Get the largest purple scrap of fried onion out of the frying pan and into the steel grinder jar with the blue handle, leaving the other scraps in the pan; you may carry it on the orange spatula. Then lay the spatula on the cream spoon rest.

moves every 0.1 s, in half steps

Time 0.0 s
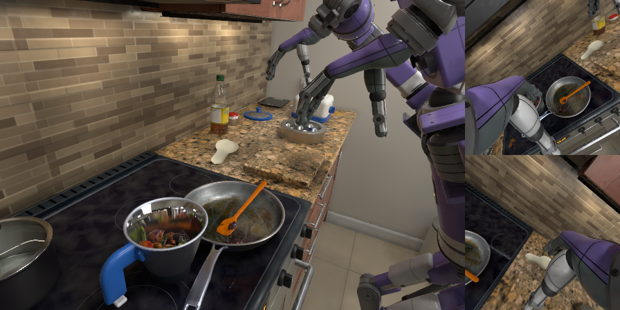C525 R541534452500600500412500548096t515488623i521606624m504606625r487607622e610508496 L546535358500600500588500452096t515512623i521394624m504394625r487393622e611528303

Lm500501500r500501500
R505500505 L497506504t500494501i500506501m500506500r500506500
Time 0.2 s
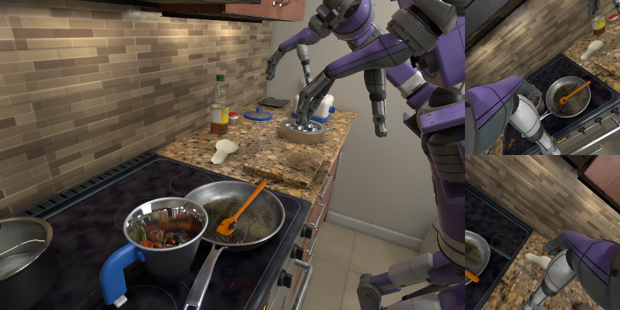C525 R541534452500600500412500548096t515488623i521606624m504606625r487607622e610508496 L546535358500600500588500452096t515512623i521394624m504394625r487394622e611528303

R512500513 L491514511502502500500t500489501i500511501m500512500r500512500
R522500527500502500500 L485530522506504497500t500489501i500512501m500512500r500512500
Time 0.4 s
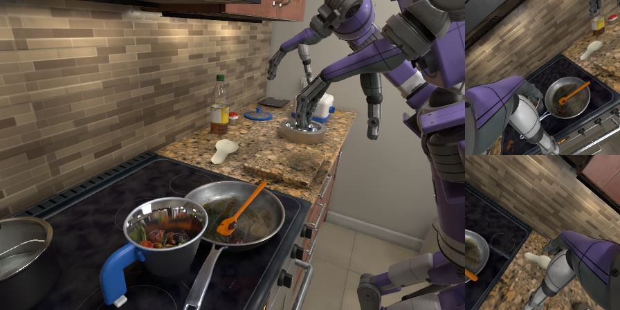C525 R543534454500600500412500548096t515488623i521606624m504606625r487607622e611508497 L544537360500600501587500451087t515504624i521403626m504402625r488402622e610528303

R534500542500504500500 L476546533508504497500t500488500i500512500m500512500r500512500
R546500557500504500500 L465560543510506497500t500488500i500511500m500512500r500512500
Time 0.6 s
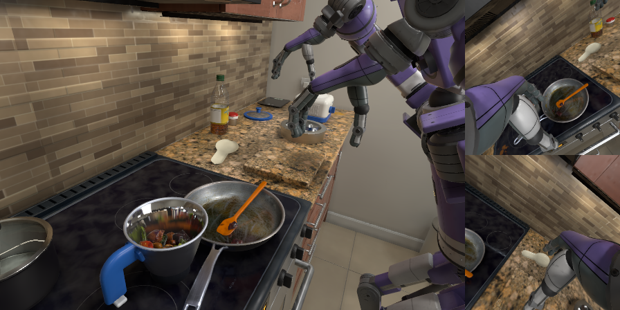C525 R547534459499600500413499549096t515488623i521606624m504606625r487607622e614509502 L541543364502600504587501450073t515498624i521410626m504409625r488409622e608530302

R555500566500506500500 L460570552512508496500t500488500i500511500m500512500r500512500
R557500569500506498500 L459576558512508496500t500487500i500511500m500512500r500512500
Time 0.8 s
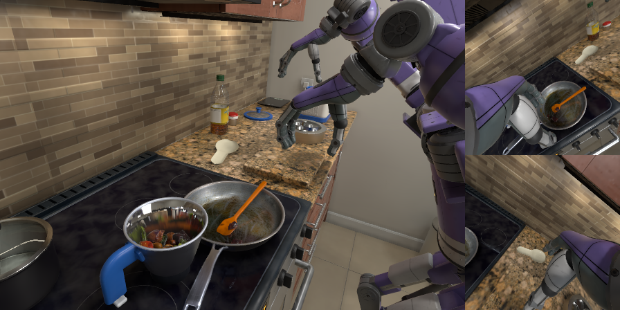C525 R552534465499600500414499551096t515488623i521606624m504606625r487607622e619510508 L538549368503600507585501448062t515492624i521415626m504415625r488415622e603533302

R560500571500506498500 L457580558514506496500t500489500i500512500m500512500r500512500
R558500571500504498500 L457578556514506496500t500490500i500512500m500512500r500512500
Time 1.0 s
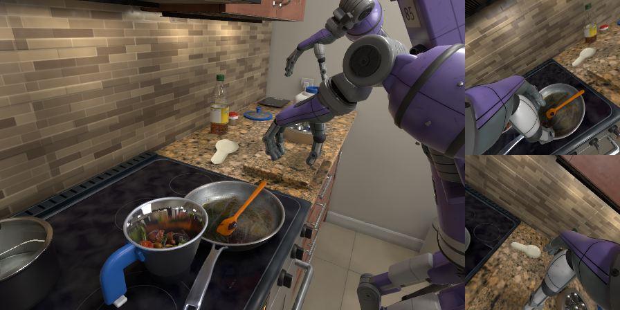C525 R560534475499600500415499553096t515488623i521606624m504606625r487607622e625511515 L532560376506599513584502445044t515483624i521424626m504424625r488424622e598535303

R559500569500504498500 L457576556514508496500t500491500i500511500m500511500r500511500
R555500567500506500500 L455580558514508496500t500491500i500506500m500505500r500505500
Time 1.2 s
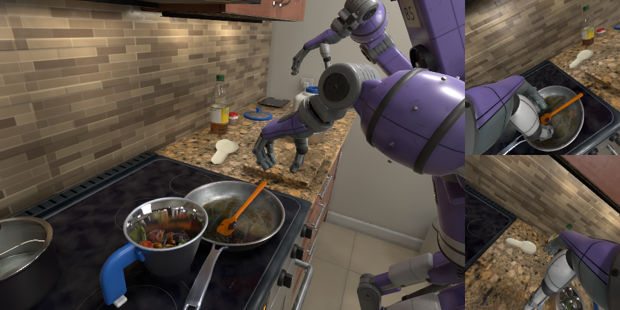C525 R566534482499600500416500554096t515488623i521606624m504606625r487607622e632514521 L528568383508598518582504443032t515478624i521431626m504431625r488431622e592538304

R548500558500506500500e557512533 L455580556512508498500t500501500i500502500m500501500r500504500
R538500543 L455580556512508498500t501490498i500508498m500504499
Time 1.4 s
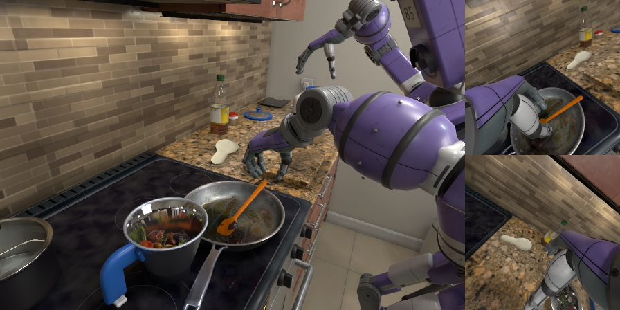C525 R571534488499600500417499556096t515488623i521606624m504606625r487607622e638515525 L523577389510597522580505440030t515476624i521432626m504431625r488432622e585542306

R526498529502502498500 L455580558514506496500t500498500i500502500m500502500
R512500517 L458572552512506496500t500493498i500504499m500502499
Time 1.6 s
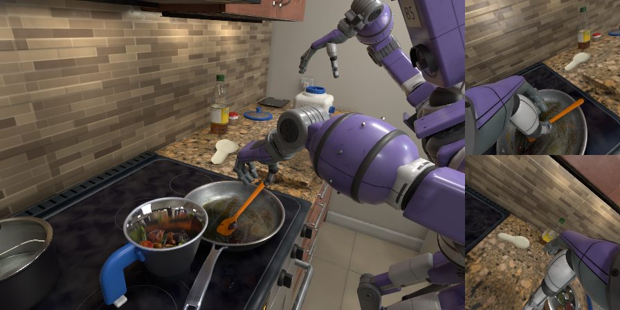C525 R574534491500600500417500556096t515488623i521606624m504606625r487607622e642516526 L518585396513596527579507438022t516472624i521436625m504434625r488433622e579548308

L461566545512506496500t501485496i500507498m500504499
L472550536508504499500t500501500i500498500m500500501
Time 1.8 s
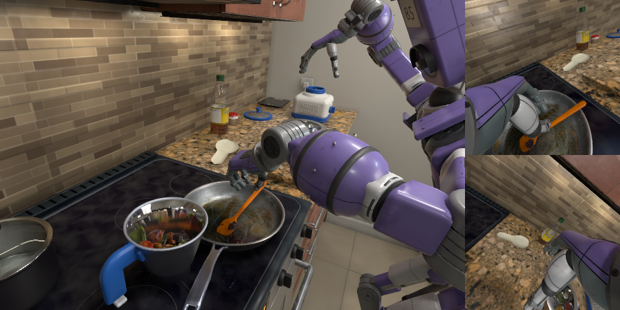C525 R574534491500600500417500556096t515488623i521606624m504606625r487607622e643517527 L515591400514595529577508437017t516468623i521438624m504435624r488433622e573554311

L483534522506502499500i500496501m500499501
L490518513t499509503
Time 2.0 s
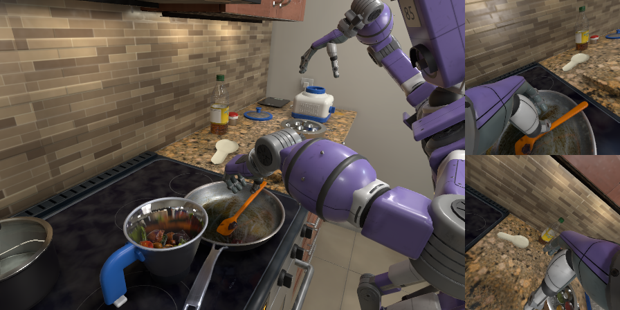C525 R574534491500600500417500556096t515488623i521606624m504606625r487607622e643516527 L513595403515594532577509437021t516470623i521435625m504434626r488433622e571557313

hold
hold
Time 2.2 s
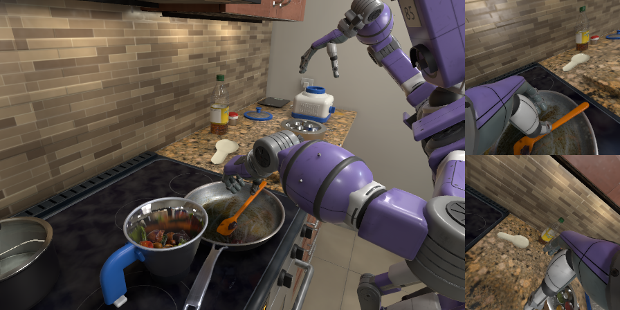C525 R574534491500600500417500556096t515488623i521606624m504606625r487607622e643516527 L513595403515594532577509437024t515472625i521434625m504434626r488433622e570558314

hold
L502502500
L502510502
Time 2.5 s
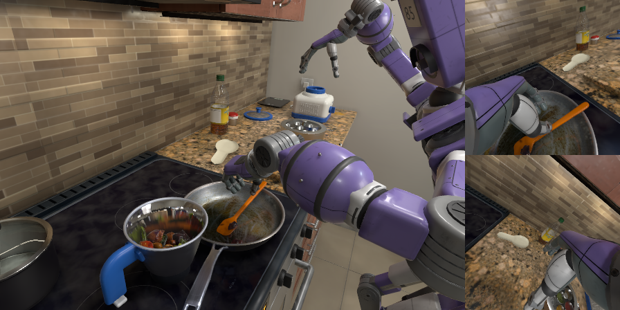C525 R574534491500600500417500556096t515488623i521606624m504606625r487607622e642516527 L513595403515594532577509437024t515472625i521434625m504434626r488433622e570558314

L505522505500502500500
L507536509502502502500
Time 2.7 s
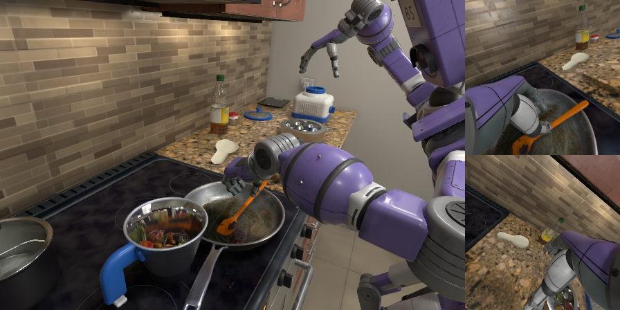C525 R574534491500600500417500556096t515488623i521606624m504606625r487607622e642516527 L513598404515594532576509436024t515472625i521434625m504434626r488433622e570558314

L508548513
L506542511
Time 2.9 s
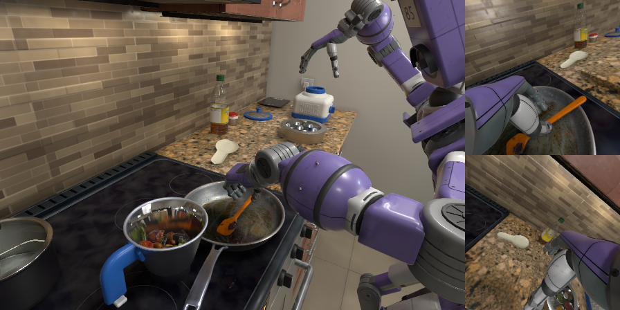C525 R574534491500600500417500556096t515488623i521606624m504606625r487607622e642516527 L514603405515594532576510436024t515472625i521434625m504434626r488433622e570559314

L506534511
L505522507
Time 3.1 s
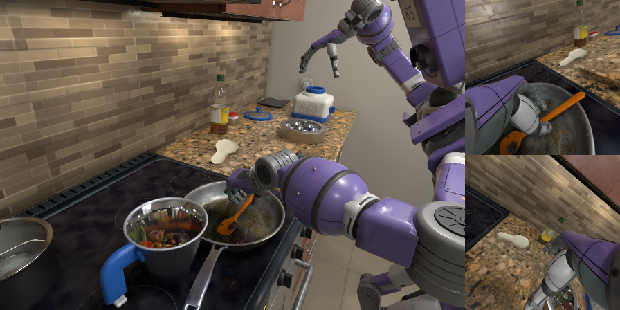C525 R574534491500600500417500556096t515488623i521606624m504606625r487607622e642516527 L515607406515593532576510436024t515472625i521434625m504434626r488433622e570560314

L502512504t500496500i500502500m500503500r500503500
L500506502t500493500i500505500m500505500r500505500
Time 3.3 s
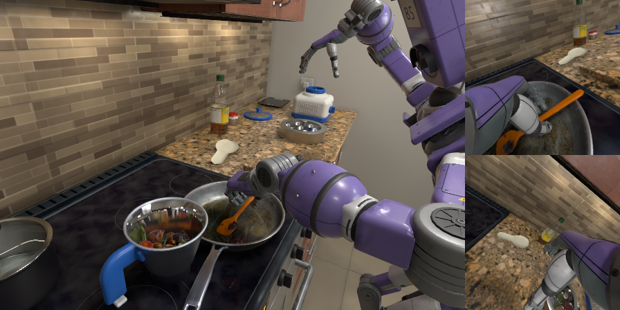C525 R574534491500600500417500556096t515488623i521606624m504606625r487607622e642516527 L515608407515593532576510436023t515472625i521434625m504434626r488434622e569561315

L500504502m500505500r500505500
Lt500494500i500505500m500506500r500505500
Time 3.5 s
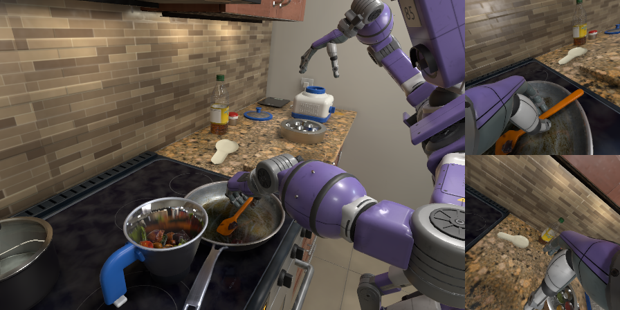C525 R574534491500600500417500556096t515488623i521606624m504606625r487607622e642516527 L515608407515593532576510436016t515468625i521437625m504437626r488437622e569561315

L500502500t500499500i500501500m500501500r500504500
Lt500495498i500503499m500502499r500506500
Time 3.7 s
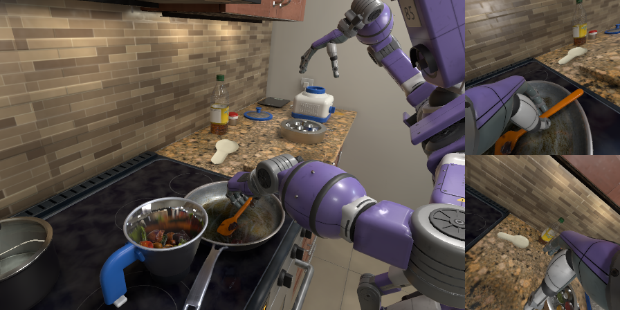C525 R574534491500600500417500556096t515488623i521606624m504606625r487607622e642516527 L515609407515593532576510436011t515465625i521439626m504440626r488440622e569561315

Lt501491497i500505499m500502499
L500500500496502497500
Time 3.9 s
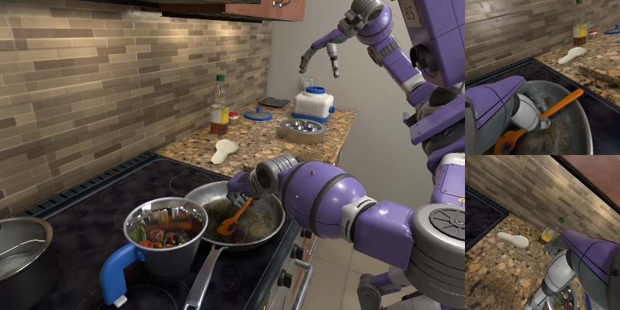C525 R574534491500600500417500556096t515488623i521606624m504606625r487607622e642516527 L515609407515593532576510436009t515464624i521439625m504440625r487443622e569561315

L498498502491504495500t500493498i500505498r500502499
L498494502487502496500m500502499r500503499
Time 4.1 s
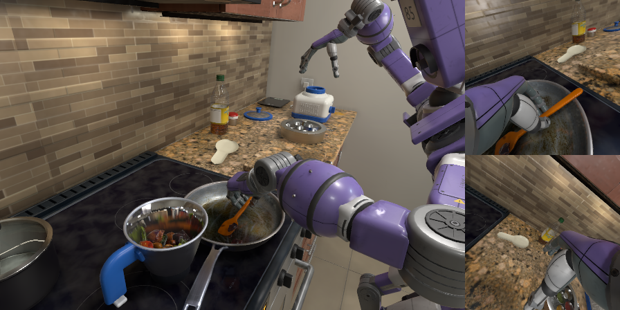C525 R574534491500600500417500556096t515488623i521606624m504606625r487607622e642516527 L515609407516594530576508435009t516464624i521440626m504441625r487443622e568563316

L498488502482502500500t500493498
L500482502478502505500r500502499
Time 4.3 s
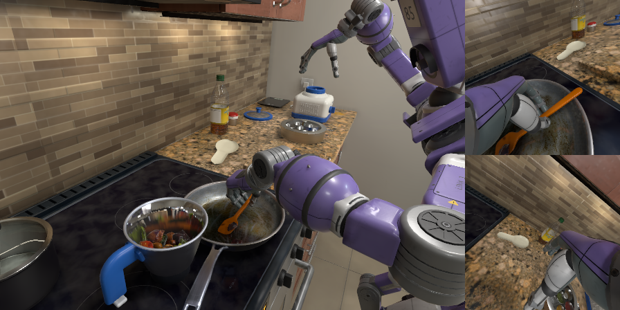C525 R574534491500600500417500556096t515488623i521606624m504606625r487607622e642516527 L515608407517596523575502434008t516464624i521440625m504441625r487444622e566564317

L501478504479502507500
L501472504479500509500
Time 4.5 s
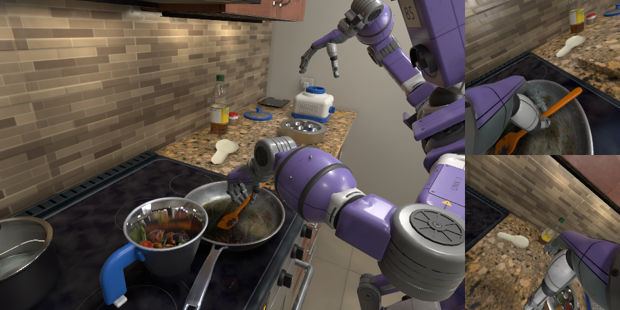C525 R574534491500600500417500556096t515488623i521606624m504606625r487607622e642516527 L515605407515598515575499433008t515464624i521440625m504442625r487444621e564565319

L501468504479500509500
L502462502483500508500
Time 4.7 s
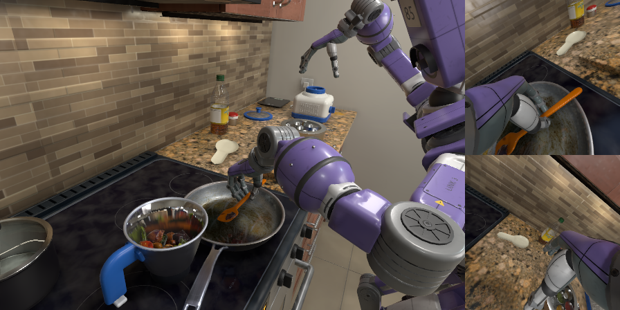C525 R574534491500600500417500556096t515488623i521606624m504606625r487607622e642516527 L515602407512599507575496434008t515464624i521440625m504442625r487444621e562566322

L502456502487500510500
L502450502491500509500
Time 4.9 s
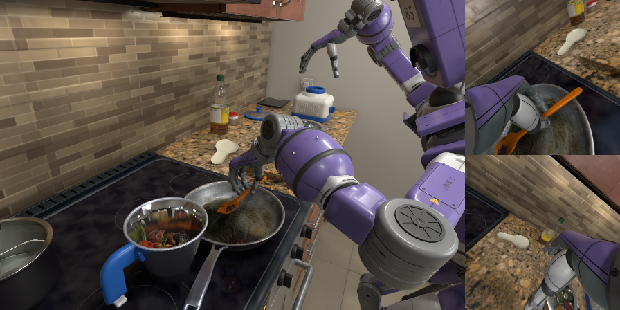C525 R574534491500600500417500556096t515488623i521606624m504606625r487607622e642516527 L515597407508600502575496434008t515464624i521440625m504442625r487444621e560565323

L502448502495500507500
L500444502
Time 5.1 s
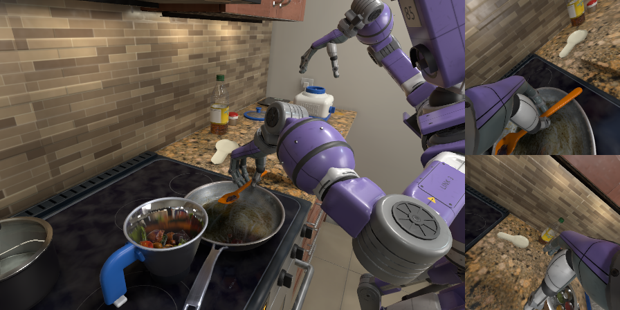C525 R574534491500600500417500556096t515488623i521606624m504606625r487607622e642516527 L515592407505600500575496434008t515464624i521440625m504442625r487444621e559565325

L500444500
L500458500
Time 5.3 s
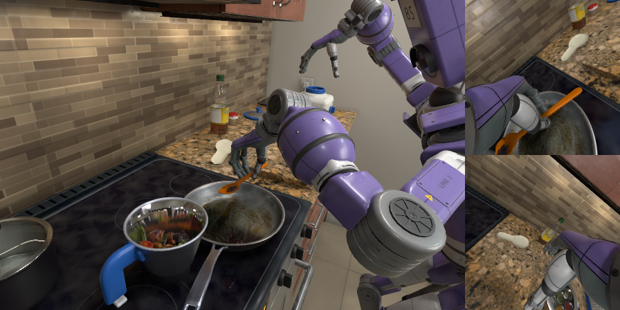C525 R574534491500600500417500556096t515488623i521606624m504606625r487607622e642516527 L515587407505600500575496434008t515464624i521440625m504442625r487444621e558564326

L500468500
L500484500
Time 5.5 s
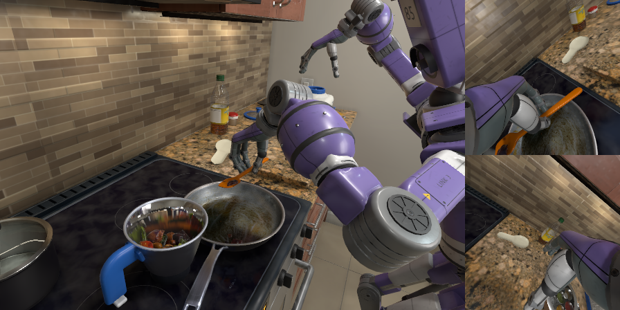C525 R574534491500600500417500556096t515488623i521606624m504606625r487607622e642516527 L515582407505600500575496434008t515464624i521440625m504442625r487444621e557563327

hold
L500500500
hold
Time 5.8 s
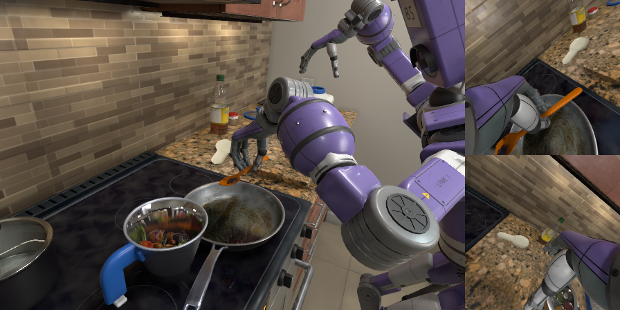C525 R574534491500600500417500556096t515488623i521606624m504606625r487607622e642516527 L515581407505600500575496434008t515464624i521440625m504442625r487444621e556563328

hold
L493500493502502500500
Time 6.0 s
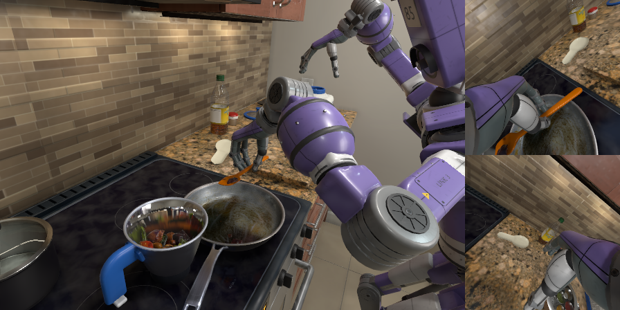C525 R574534491500600500417500556096t515488623i521606624m504606625r487607622e642516527 L515581407505600500575496434008t515464624i521440625m504442625r487444621e556563328

L484498484e510490485
L472496471506502501500
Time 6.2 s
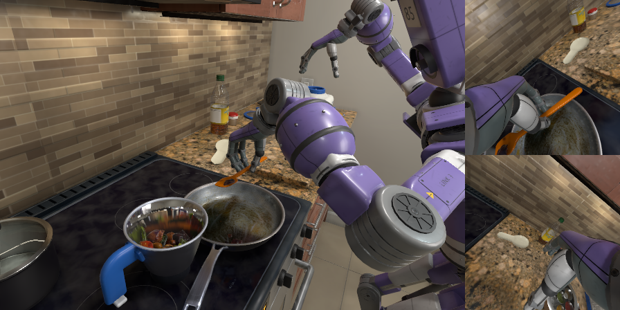C525 R574534491500600500417500556096t515488623i521606624m504606625r487607622e642517527 L513581406505600501575497433008t515464624i521440625m504442625r487444621e557562326

L461494461508502503500
L449494450510502503500
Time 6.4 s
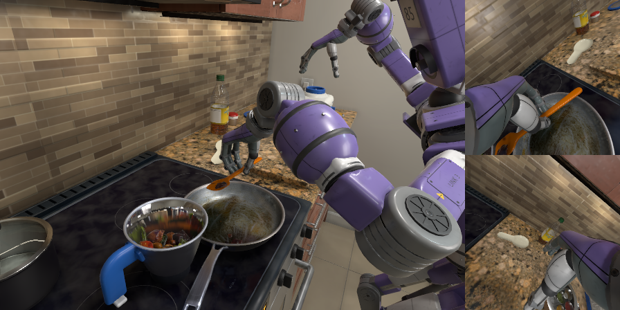C525 R574534491500600500417500556096t515488623i521606624m504606625r487607622e642517527 L508580400504600505574500432008t515464624i521440625m504442625r487444621e560561323

L442494443512502502500
L442494439513502504500
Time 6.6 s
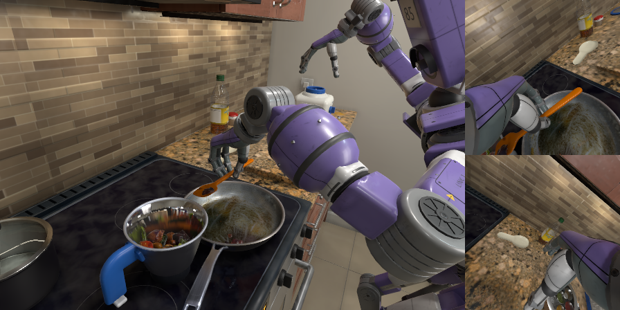C525 R574534491500600500417500556096t515488623i521606624m504606625r487607622e642517527 L501580394504599510573504432008t515464624i521440625m504442625r487444621e562560321

L444496443512502502500
L449496448516502500500
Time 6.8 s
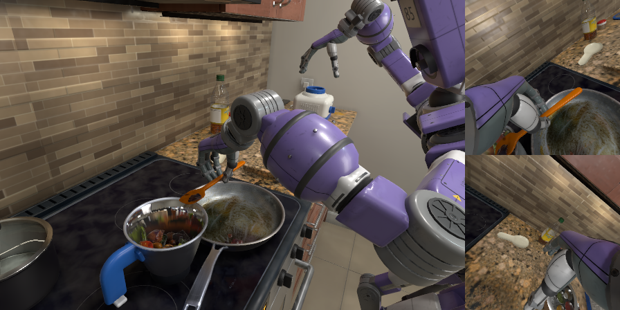C525 R574534491500600500417500556096t515488623i521606624m504606625r487607622e642517527 L497579389503599513573507432008t515464624i521440625m504442625r487444621e564560319

L456500453520500497500
L469502462521500493500
